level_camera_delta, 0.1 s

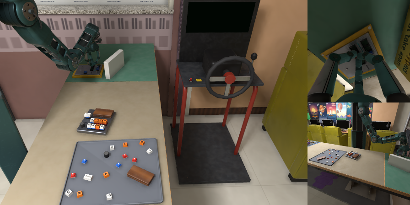R -377 651 1324, 0 100 0, 55 0 -84, 4, tips 0 -14 152, 3 2 150, -12 7 152. Base. Camera 1495, 0 58 81, 100 -1 0

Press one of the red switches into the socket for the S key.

R502502499500501500496t500503499i498499499m504497498 B500500500
